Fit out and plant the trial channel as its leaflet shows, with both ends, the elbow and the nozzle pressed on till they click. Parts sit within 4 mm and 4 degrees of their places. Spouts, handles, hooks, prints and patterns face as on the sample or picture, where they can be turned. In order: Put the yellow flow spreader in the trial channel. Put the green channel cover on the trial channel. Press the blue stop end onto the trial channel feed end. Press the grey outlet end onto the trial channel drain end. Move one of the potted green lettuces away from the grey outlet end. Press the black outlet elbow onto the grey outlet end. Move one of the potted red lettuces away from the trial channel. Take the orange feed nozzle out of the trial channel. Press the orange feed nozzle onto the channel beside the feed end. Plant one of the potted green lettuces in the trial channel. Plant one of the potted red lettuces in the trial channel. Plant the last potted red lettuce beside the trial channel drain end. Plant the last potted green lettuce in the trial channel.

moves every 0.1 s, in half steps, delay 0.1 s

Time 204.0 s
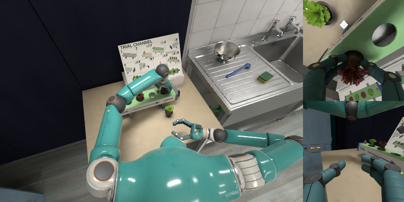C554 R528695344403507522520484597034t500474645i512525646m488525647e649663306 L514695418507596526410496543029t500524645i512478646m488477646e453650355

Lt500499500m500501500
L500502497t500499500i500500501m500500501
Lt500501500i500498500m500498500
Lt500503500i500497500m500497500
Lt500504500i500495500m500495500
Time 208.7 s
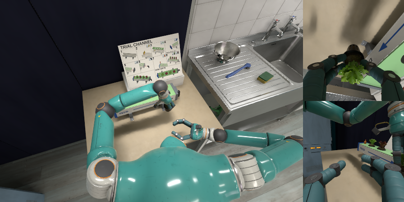C554 R528695345403507522520484597034t500474645i512525646m488525647e649663306 L518695390522595522433498574029t500523645i512477647m488477647e438660352

L450424534498500503500
L439444548
L431460560
L432480566497500500500
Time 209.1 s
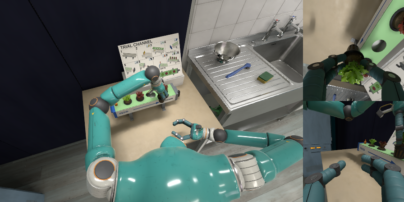C554 R528695345403507522520484597034t500474645i512525646m488525647e649663306 L507680398521596521433499574029t500523645i512477647m488477647e433649353

L439494567
L455512553
L471522536500500500500
L485518519
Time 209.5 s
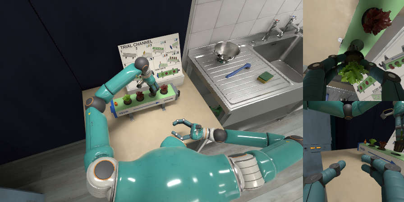C554 R528695345403507522520484597034t500474645i512525646m488525647e649663306 L495680410521596519433500574029t500523645i512477647m488477647e430647352

hold
hold
hold
L498512499501500498500
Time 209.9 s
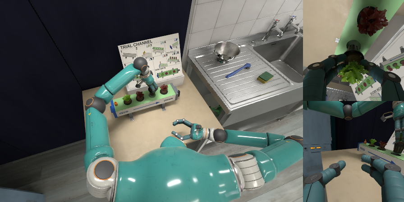C554 R528695345403507522520484597034t500474645i512525646m488525647e649663306 L494681411521596519433500574029t500523645i512477647m488477647e429648352

L496524499501500496500
L496534499
L498538499
L501542498
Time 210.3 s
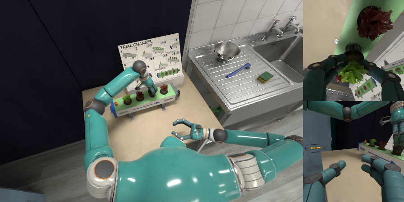C554 R528695345403507522520484597034t500474645i512525646m488525647e649663306 L493687411523595520433501574029t500523645i512477647m488477647e428651351

L500538500
L500530500
L500522500
L500512500
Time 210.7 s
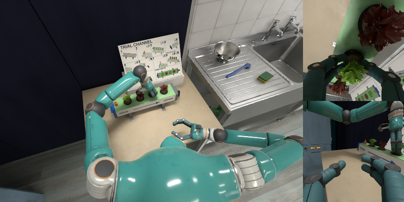C554 R528695345403507522520484597034t500474645i512525646m488525647e649663306 L493695411523595520433501574029t500523645i512477647m488477647e427655350

L500506500
L500504500
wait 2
Lt500499500i500501500m500502499
L498500499t500500501i500501500m500500501
Lt500502500i500498500m500498500
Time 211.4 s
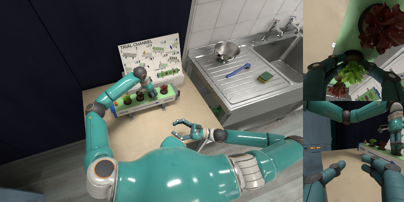C554 R528695345403507522520484597034t500474645i512525646m488525647e649663306 L493696411523595520433500574030t500524645i512477647m488476647e427656350

Lt500503500i500497500m500497500
Lt500504500i500495500m500496500
L498498499t500508500i500492500m500492500
L491486493t500515500i500486500m500486500
L483470486
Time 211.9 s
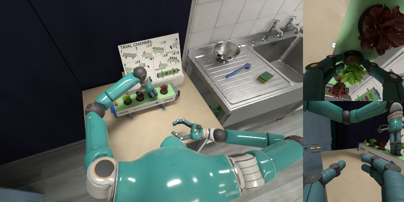C554 R528695345403507522520484597034t500474645i512525646m488525647e649663306 L493696411522595520433500574039t500528646i512472647m488472647e427656349

L473448479m500492499
L470434471
L472436458
L480446445
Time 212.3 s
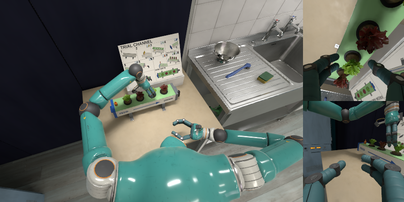C554 R528695345403507522520484597034t500474645i512525646m488525647e649663306 L488685407523595520433500574063t500541645i512461647m488460647e421652348

L487462446
L493476454
L496490473
L499496492
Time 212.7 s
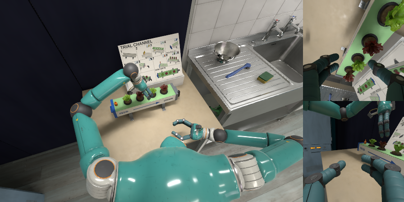C554 R528695344403507522520484597034t500474645i512525646m488525647e649663306 L485677395523595520433500574064t500541645i512461647m488460646e414648344

hold
hold
hold
hold
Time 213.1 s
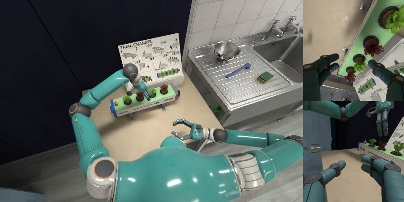C554 R528695345403507522520484597034t500474645i512525646m488525647e649663306 L485676394523595520433501574064t500541645i512461647m488460646e413648344

hold
hold
hold
hold
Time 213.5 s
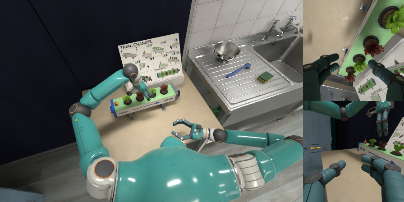C554 R528695345403507522520484597034t500474645i512525646m488525647e649663306 L485676394523595520433501574064t500541645i512461647m488460646e414648344

hold
hold
hold
hold
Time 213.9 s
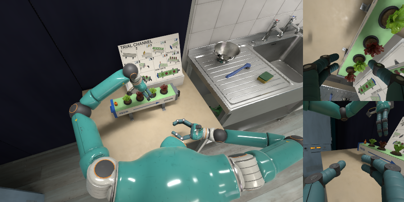C554 R528695345403507522520484597034t500474645i512525646m488525647e649663306 L485676394523595520433501574064t500541645i512461647m488460646e414648344

done
